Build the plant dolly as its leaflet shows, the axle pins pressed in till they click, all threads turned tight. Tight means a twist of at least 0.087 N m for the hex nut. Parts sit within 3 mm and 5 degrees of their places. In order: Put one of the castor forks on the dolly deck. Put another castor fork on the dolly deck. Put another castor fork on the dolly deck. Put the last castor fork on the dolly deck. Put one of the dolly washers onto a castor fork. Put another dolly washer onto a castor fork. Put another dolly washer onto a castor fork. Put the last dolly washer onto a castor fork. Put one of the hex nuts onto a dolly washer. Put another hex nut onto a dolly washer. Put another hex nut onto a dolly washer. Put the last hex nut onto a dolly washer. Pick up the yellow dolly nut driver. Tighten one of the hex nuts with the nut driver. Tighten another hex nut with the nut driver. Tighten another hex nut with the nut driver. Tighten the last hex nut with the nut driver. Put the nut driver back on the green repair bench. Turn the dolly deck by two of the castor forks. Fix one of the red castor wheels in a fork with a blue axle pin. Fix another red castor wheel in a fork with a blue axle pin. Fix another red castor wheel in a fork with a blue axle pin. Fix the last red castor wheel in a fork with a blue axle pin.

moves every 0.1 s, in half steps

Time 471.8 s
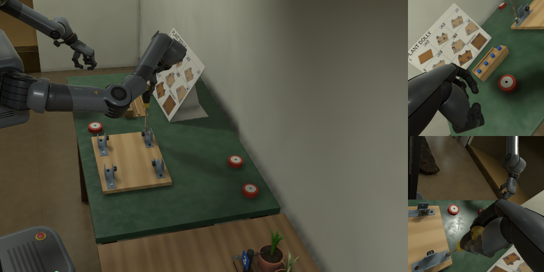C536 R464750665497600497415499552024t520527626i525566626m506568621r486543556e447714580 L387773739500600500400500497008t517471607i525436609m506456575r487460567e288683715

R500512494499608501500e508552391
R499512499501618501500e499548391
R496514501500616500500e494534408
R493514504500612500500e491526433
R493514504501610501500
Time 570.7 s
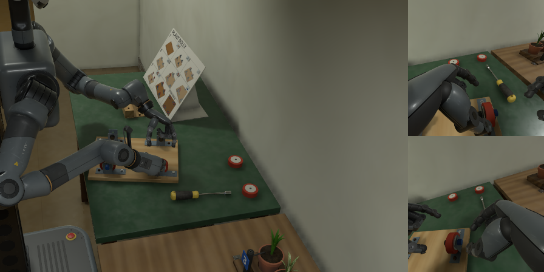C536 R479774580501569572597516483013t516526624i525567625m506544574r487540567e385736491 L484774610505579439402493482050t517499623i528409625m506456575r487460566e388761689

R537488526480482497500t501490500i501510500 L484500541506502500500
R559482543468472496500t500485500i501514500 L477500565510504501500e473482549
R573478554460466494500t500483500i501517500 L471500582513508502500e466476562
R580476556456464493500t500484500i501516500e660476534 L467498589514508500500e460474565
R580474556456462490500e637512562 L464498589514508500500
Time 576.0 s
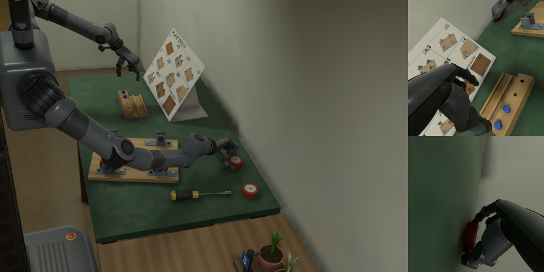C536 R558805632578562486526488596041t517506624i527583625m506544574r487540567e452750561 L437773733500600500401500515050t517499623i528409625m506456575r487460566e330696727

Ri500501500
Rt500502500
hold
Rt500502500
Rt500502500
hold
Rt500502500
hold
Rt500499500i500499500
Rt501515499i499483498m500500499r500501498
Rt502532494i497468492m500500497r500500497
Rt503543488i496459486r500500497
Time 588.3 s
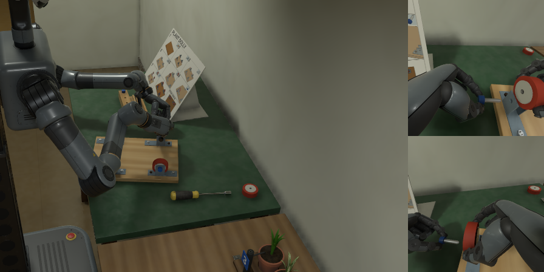C536 R481784648498578562599508493033t517513624i527580625m506545563r486543556e440754531 L480794672509570429405485472003t517466623i525440625m506455563r486457557e361763698

L500500500
hold
hold
R501510499499496499500 L500500486499500499500
R501522499e504496496 L502500473496500499500
R500530497497496500500 L500500477
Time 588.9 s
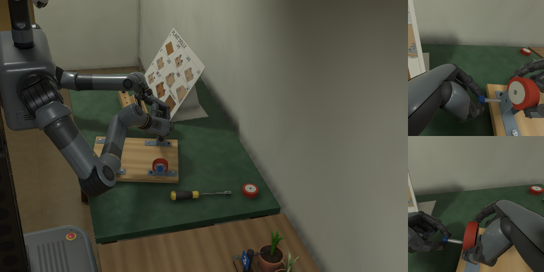C536 R481786648498578562600506495033t519512624i527580625m506545563r486543556e441754531 L480794668510569428405485473003t517466623i525440625m506455563r486457557e361764697

R501540499
R501550501t502544486
R500556503
R499556504 L506504506
hold
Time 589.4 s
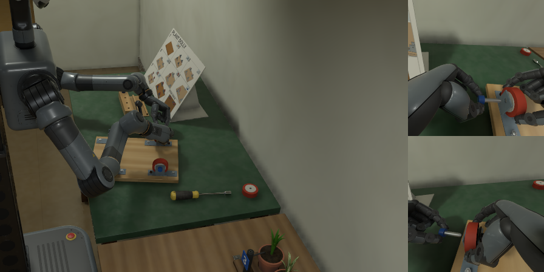C536 R481794648496579561600507496033t513513623i526579625m506545563r486543556e439756531 L480795669510569428405484472003t517466623i525440625m506455563r486457557e361765697

hold
Rt509544487
R500498497500500500500
L501500499
Rt510544487
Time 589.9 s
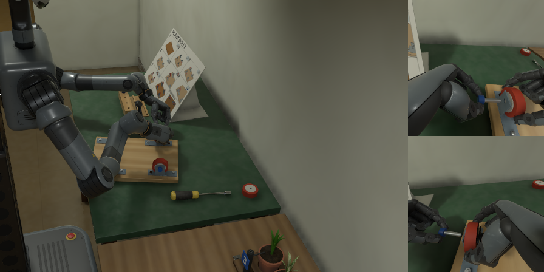C536 R481794648497579561600507496033t514513623i527580625m506545563r486543556e439756531 L480795668510569428405484472003t517466623i525440625m506455563r486457557e361765697

R499496496 L500498494497500500500
L499500493
hold
R500496500
L500498500
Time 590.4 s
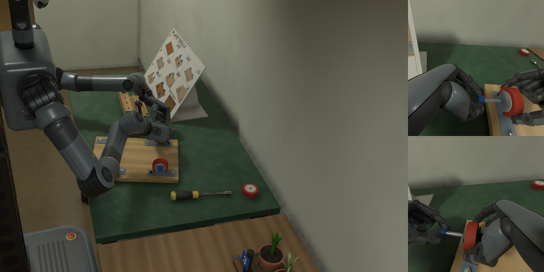C536 R481794648497579561600507496033t516512624i527580625m506545563r486543556e439756531 L480795667510568427405484473003t517466623i525440625m506455563r486457557e361765696

hold
hold
hold
Rt509544486 L499500496
L500500492
L500500492
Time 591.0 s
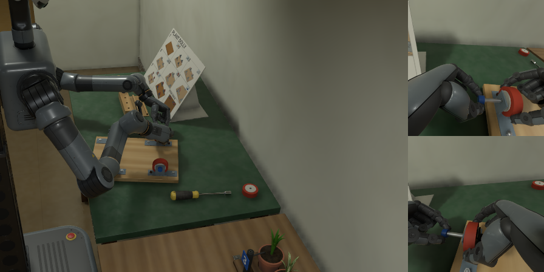C536 R481793648497579561600507496033t517512624i527580625m506545563r486543556e439756531 L480794666510568427405484473003t517466623i525440625m506455563r486457557e362765696

R499500499 L501500493
L500500494
L500500494
L499500493
L500498494
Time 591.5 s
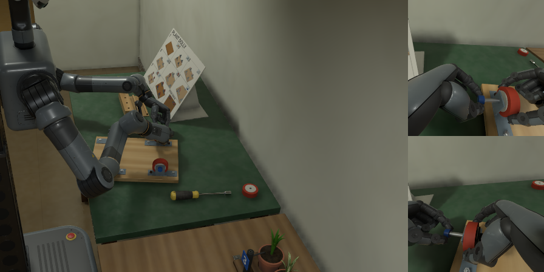C536 R481794647497579561600507496033t518512624i527580625m506545563r486543556e439756531 L480795665510568427405484473003t517466623i525440625m506455563r486457557e362765695

L500498494
L500500492
L500500500
hold
hold
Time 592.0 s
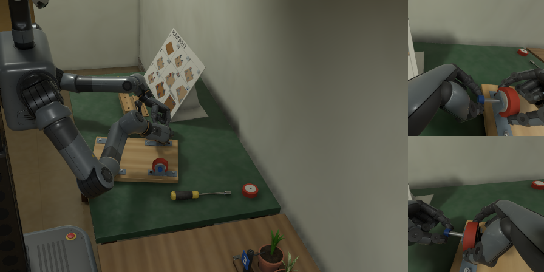C536 R481794647497579561600507496033t517512624i527580625m506545563r486543556e439756531 L480794665510568427405484473002t516466623i525440625m506455563r486457557e362765695

hold
Rt509544486
hold
L499500501
L500502506
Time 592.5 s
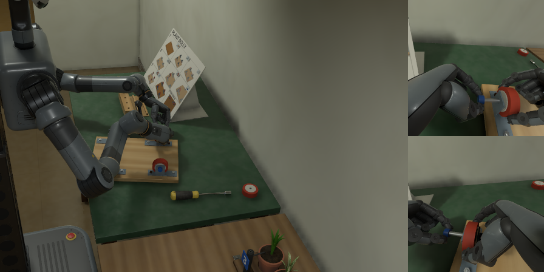C536 R481794647497579561600507496034t520512624i527580625m506545563r486543556e439756531 L480794665510568427405484473002t517466623i525440625m506455563r486457557e362765695

R500500500 L501502513
L500500520
L498500518
L498500513
hold
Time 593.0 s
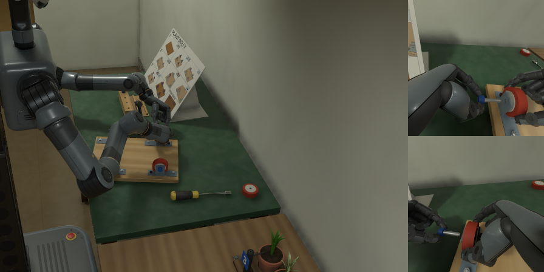C536 R481794647497579561600507496034t520512624i527580625m506545563r486543556e439756531 L480795669510568427405484473002t517466623i525440625m506455563r486457557e362764697

L500498500
hold
L500498497
R500502500t505545486 L497498491
L496496490
L496498493503500500500
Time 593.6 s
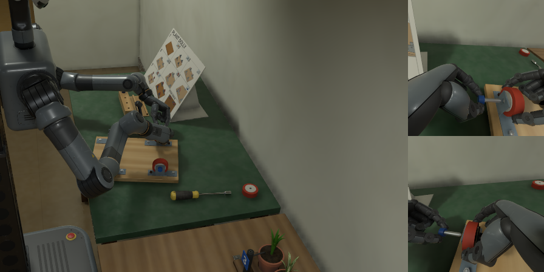C536 R481794647497579561600507496034t519512624i527580625m506545563r486543556e439756531 L480794667510568427405484473002t517466623i525440625m506455563r486457557e361765697

hold
L500500500500500500500
hold
hold
R499500499 L500500497
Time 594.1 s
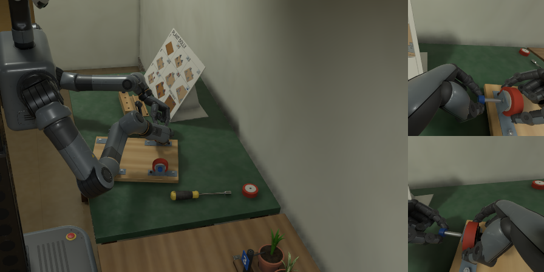C536 R481794647497579561600507496034t519512624i527580625m506545563r486543556e439756531 L480794667510569428405484472002t517466623i525440625m506455563r486457557e361765696

L500500494
L500500492
R500500500 L500500492
L500500494
L500500494
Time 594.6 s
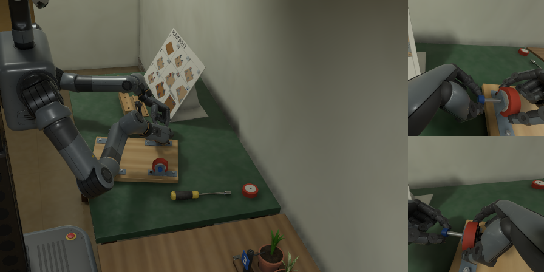C536 R481794647497579561600507496034t519512624i527580625m506545563r486543556e439756531 L480794666510569428405484473002t517466623i525440625m506455563r486457557e361765696

L500498494
L501498493
L501500493
L500500494
L499500496
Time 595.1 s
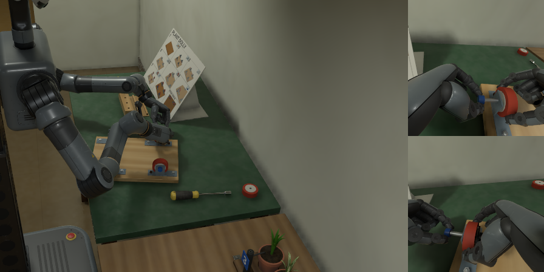C536 R481794647497579561600507496034t519512624i527580625m506545563r486543556e439756531 L480794664510569428405484473002t517466623i525440625m506455563r486457557e362765695

hold
hold
L500498494
L500498489
L500500486
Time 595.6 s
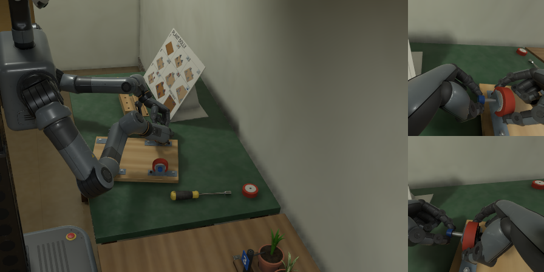C536 R481794647497579561600507496034t519512624i527580625m506545563r486543556e439756531 L480794663510569428405484473002t517466623i525440625m506455563r486457557e362766695

R499500501 L500500486
R500500503 L502500484i499515495
R500498503 L502500482
R500498503 L500500483
R499500504 L500500489i499517494
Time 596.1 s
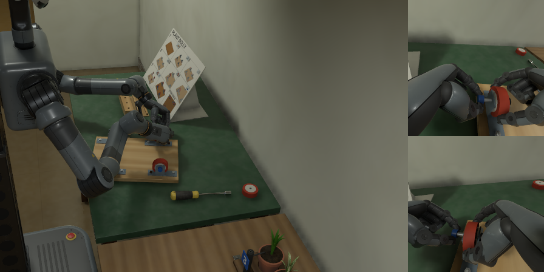C536 R481794648497579561600507496033t518512624i527580625m506545563r486543556e439756531 L481794660510569428405484472002t516465623i525439625m506455563r486457557e362766693

L500500489
hold
hold
L499500493t504488497i499512496
L497500497t501496499i499504499
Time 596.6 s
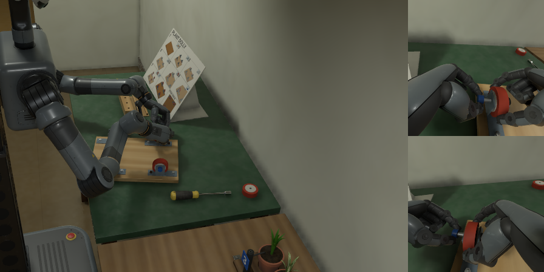C536 R481794648497579561600507496033t518512624i527580625m506545563r486543556e439756531 L481794660510569428405484472002t516465623i525438625m506455563r486457557e362766693

L499500499t500501500i500499500
Lt500501500i500499500
L500500506t500502500i500499500
L498500516t500502500i500498500
L497500523t501506500i501495499m500500502r500501501
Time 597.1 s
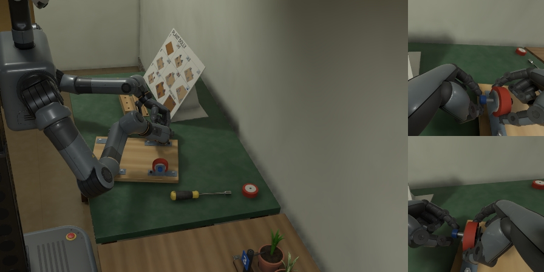C536 R481794648497579561600507496033t518512624i527580625m506545563r486543556e439756531 L480794662510569428405484473007t516468623i525435626m506455564r486457557e362766694

L496500521i500496499m500501505r500501505
L489498511t501505501i500498500m500502507r500501505
L480494503m500501507r500501505
L475494497m500500506r500501505
L477494497r500501504
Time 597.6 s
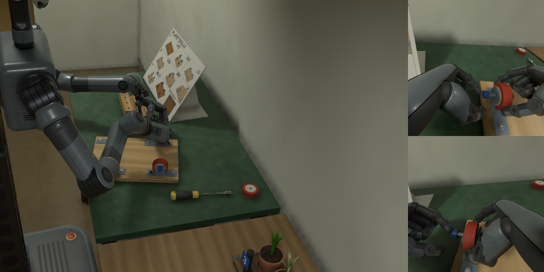C536 R481794648497579561600507496033t518512624i527580625m506545563r486543556e439756531 L477793664510569428405485472013t517474624i525432625m506457573r487459564e358766695

L486498500r500501503
Lm500500501
hold
L500500500
hold
L499498499
L500496497
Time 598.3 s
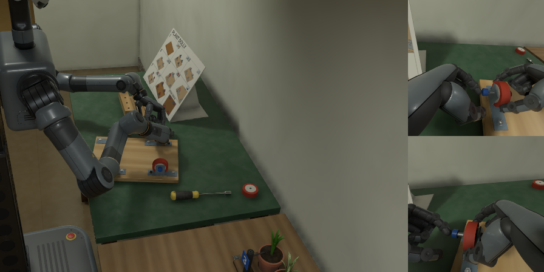C536 R481794648497579561600507496033t518512624i527580625m506545563r486543556e439756531 L475793664510569428405484472013t517474624i525432625m506457575r487460567e356766695

Rt509544486 L499498493
R499498504 L500498489
R499498507 L500500483
R499498510 L500500477
R498498513 L499498473i500501500
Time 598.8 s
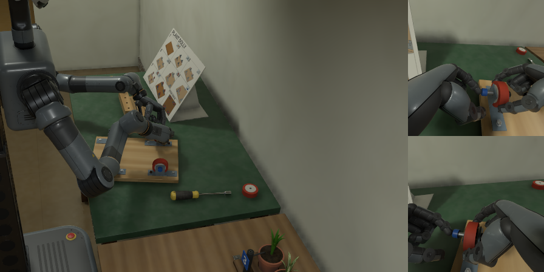C536 R481794648497580561600507495033t518512624i527580625m506545563r486543556e439756532 L475792663511569429406485471014t517474624i525432625m506457575r487460567e356766694

R497500514 L499498467
R497500517t504544486 L499500465i500503499
R497500517 L500500466
R497500520 L500498475
L499498473i500503500
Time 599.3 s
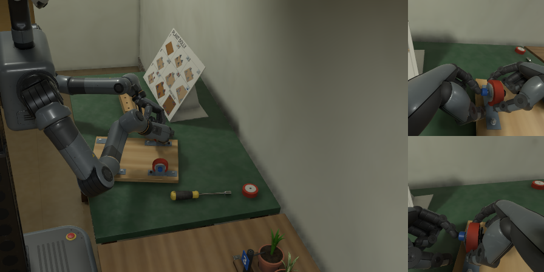C536 R481794649498580560600507494033t510513623i526579624m506545563r486543556e439756533 L474792660511570429406484470014t517474624i525431625m506457575r487460567e356767693

R496502518 L502498470
R497502520t510543488 L502498467
L502498465
R496502521 L502500467i499505500
hold
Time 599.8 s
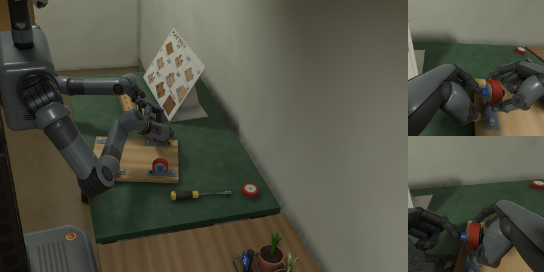C536 R481794649498580560600507494032t509513623i526579624m506545563r486543556e439757533 L474792659512570430406484469014t517474624i526431625m506457575r487460567e356767692

hold
Li499506499
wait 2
R496502516 L502500476
R497502511 L502500482i499506499
R497502508 L501500490
R497502506 L501500496i499506499
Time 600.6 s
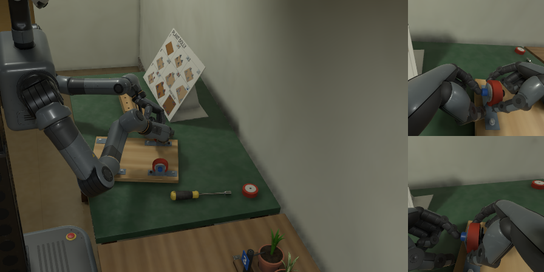C536 R481794649498579561600508494032t509513623i526579624m506545563r486543556e439757533 L475792659511569429406484470014t517474624i525432625m506457575r487460567e356767693

R499502504 L501500501
R497502503 L501500504i499506498
L500502506
Rt509543487 Li500500499
L500500503i500496501
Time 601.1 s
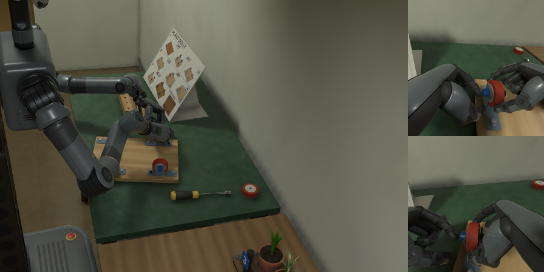C536 R481794649497579561600507495032t510513623i526579624m506545563r486543556e439757532 L475793660510569428405484472011t517474624i525438623m506457575r487460567e357766694

Li500495502
R500500500500500500500
hold
Li500499500
hold
R500500500500500500500
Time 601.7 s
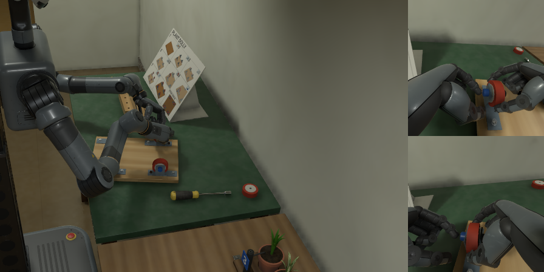C536 R481794649497579561600508494032t510513623i526579624m506545563r486543556e439757533 L475792660510569428405484472013t517474624i525433625m506457575r487460567e357766694

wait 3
Rt509541489i497460486
Rt504521497i499480496
Rt500499500i500500501
Ri500501500
Rt500499500i500501500
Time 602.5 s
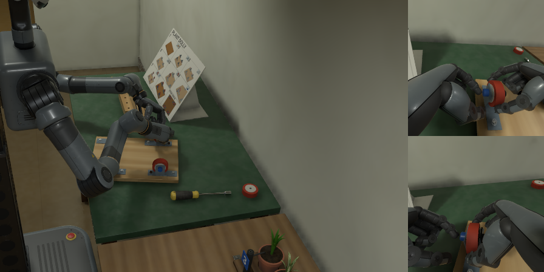C536 R481794649498579561600508494036t509511623i527581625m506545563r486543556e438757533 L475792660510569428405484472013t517474624i525433625m506457575r487460567e357766694

Rt500499500i500501500
Rt500498500i500502500
Rt504491500i501509500m500499505r500499504
Rt505490500i501512500m500498507r500499505
Rt505493500i501508500m500499507r500499505
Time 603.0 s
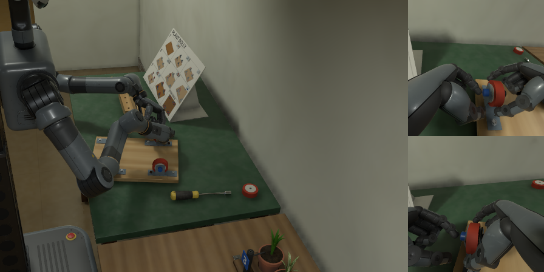C536 R481794649497579561600508494047t513503623i528590625m506543568r487542560e438757533 L475792660510569428405484472013t517474624i525433625m506457575r487460567e357766694

Rt503498501i500501500m500500506r500499505
R499486499500498500500t503500501m500501504r500499505 L498492513
R497466497m500501503 L498482530
R499444487t501501500r500500502 L500458540
R502426470m500500501r500500501e516472470 L498430538
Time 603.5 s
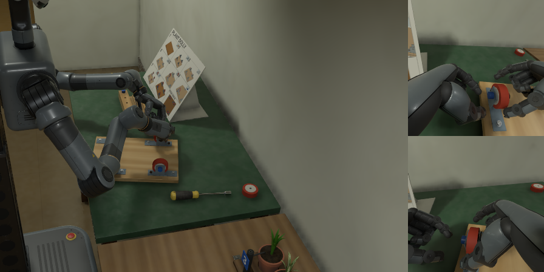C536 R481789648497579561600508495051t517500624i528591625m506544574r487540566e440755531 L475790664510568428405484472013t517474624i525433625m506457575r487460567e357765697

R500430463e514468463 L498424527
R500448466 L498440518
R500472477 L499464510
R500490492
L501498501
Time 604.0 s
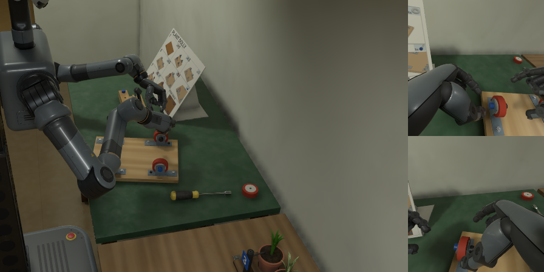C536 R481775640497579561600508495050t517501624i528591625m506544575r487540566e441750524 L474775670510569428405484473013t517474624i525433625m506457575r487460567e358762702

hold
hold
hold
R518502490492494497500t500499500i500501500 L490498518507504501500
R540504480482488496500 L477498539516508502500
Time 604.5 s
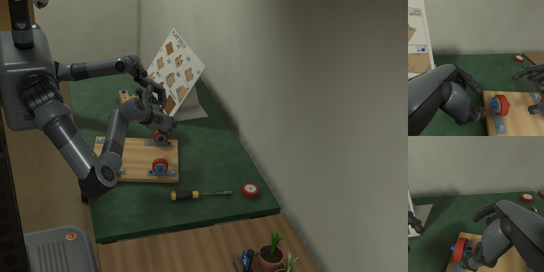C536 R484776639496582558600506498050t517501624i528592625m506544575r487540566e442749524 L473775673508571430405485474013t517474624i525433625m506457575r487460567e358761703

R561508471470484496500 L463496565524514502500
R578512462462478493500 L451496582531520500500
R591512455456474490500 L443494593537524500500
R595514451453474490500e548436509 L441494597540524500500
R597514450452474486500 L440494599538524499500
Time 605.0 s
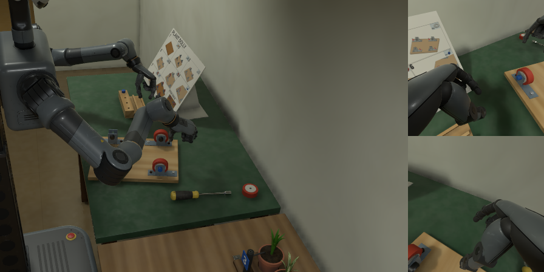C536 R504780628494596526599502516051t517500624i528592625m506544575r487540566e454734524 L460774694498588452401491487013t517474624i525433625m506457575r487460567e349750714

R598514451452474483500 L438494597538524496500
R595516451453474481500 L438496597540524495500
R594516450456472478500 L438496597540524495500
R594518450458472474500 L441496592535522493500
R594520450459474473500 L446496582533520493500
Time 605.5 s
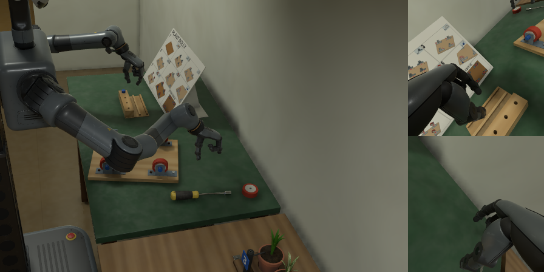C536 R531785613511598484591496541051t517500624i528592625m506544575r487540566e461726530 L444774722497599486400498507013t517474624i525433625m506457575r487460567e334739718

R592520448461474471500e511488517 L460498562525516495500
R592522448462472467500e508494514 L473500541517510497500
R591524447465472464500e503504511 L487500521
R591524447466472463500 L496500507503502500500
R585522450471474464500 L500500500
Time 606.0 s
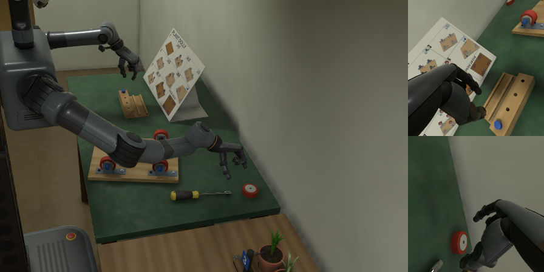C536 R560790596549576458574490567051t517500624i528592625m506544575r487540566e463725535 L437774733500600500401500515013t517474624i525433625m506457575r487460567e328736718

R574522455475476469500
R554518466480482477500
R533514479487488484500
R516508490494494491500
hold
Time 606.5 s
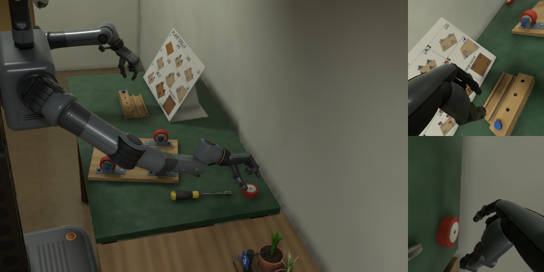C536 R571793589565562455563489577051t517500624i528592625m506544575r487540566e462730538 L438774732500600500401500515013t517474624i525433625m506457575r487460567e328736718

hold
hold
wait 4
R497514503
R497530506
R497544506
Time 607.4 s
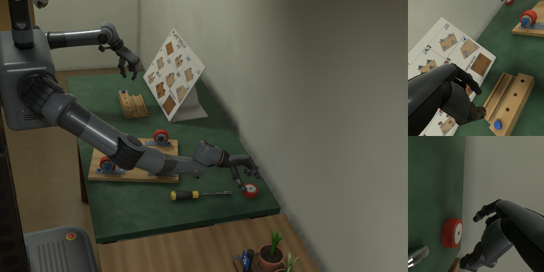C536 R571795590565562456563489577051t517500624i528592625m506544575r487540566e462732540 L438774732500600500401500515013t517474624i525433625m506457575r487460567e328736718

R499548504
R497542503
R499530501
R500514500
hold
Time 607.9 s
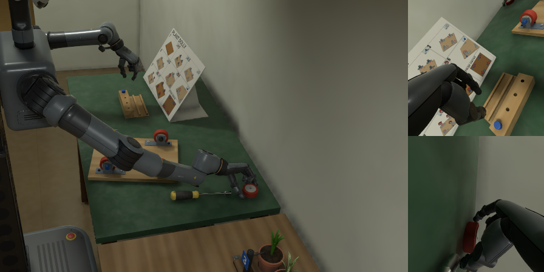C536 R570805590565562456563489577051t517500624i528592625m506544575r487540566e460738546 L438774733500600500401500515013t517474624i525433625m506457575r487460567e328736718

R500500500
hold
Rt500503500i500497500
Rt500505500i499495500
Rt500505500
Rt500505500i500495500
Rt500505500i500495500
Ri500495500
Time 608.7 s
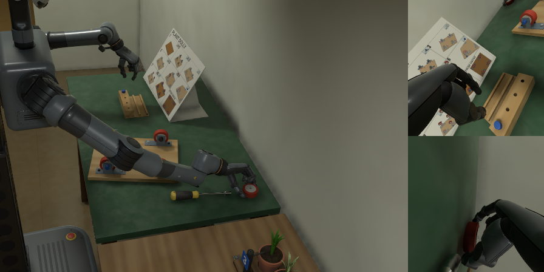C536 R570805590565562456563489577040t517507624i527585625m506544575r487540566e460738546 L438774733500600500401500515013t517474624i525433625m506457575r487460567e328736718

Rt500503500i500495500
Rt500503500i500495500
Rt500498500i500499500
Rt501515499i499485498m500500499r500500499
Rt502532495i497470493m500500497r500500497
Rt504544488i497459486
R500498500m500500497r500500497
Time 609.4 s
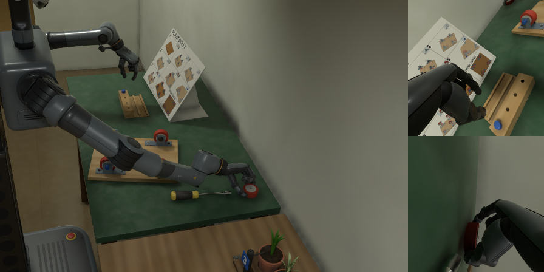C536 R570805590565562456563489577033t513512623i527580625m506544572r487540564e460738546 L438774733500600500401500515013t517474624i525433625m506457575r487460567e328736718

R500486500t507545487i496457484m500500497r500500497
R500470500m500500497r500500497e509478480
R500454500t509543487m500500497r500500497
R499448499
R497456500t511543487i496456483m500500497r500501497
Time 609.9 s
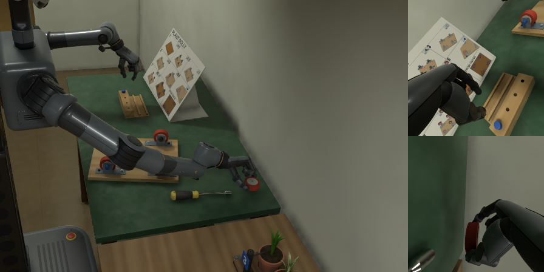C536 R570797590565562456563488577032t512513623i527580625m506544568r487540560e462733540 L438774733500600500401500515013t517474624i525433625m506457575r487460567e328736718

R499468501
R500484500m500500497
Rr500501499
hold
Rm500501499r500501499
B499500500
